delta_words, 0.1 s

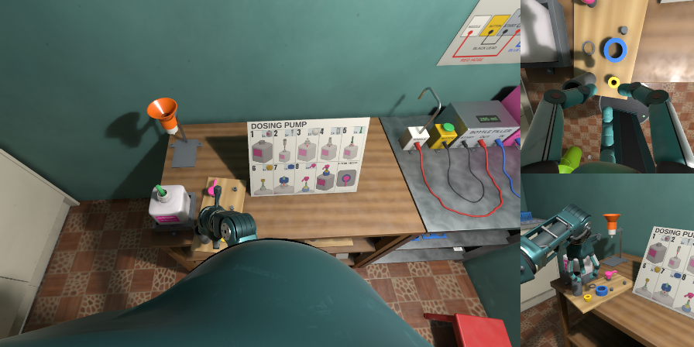R -133 756 264, -10 98 18, 86 17 -47, 38, tips 0 -27 153, 24 14 152, -24 14 153. Base. Head 8 58. Camera 878, 0 85 53, 100 0 0

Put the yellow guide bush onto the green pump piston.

R right 13 down 17 near 7 tipnear 1 cw 2 tipright 1 close 1t500500500i500500500m500500500
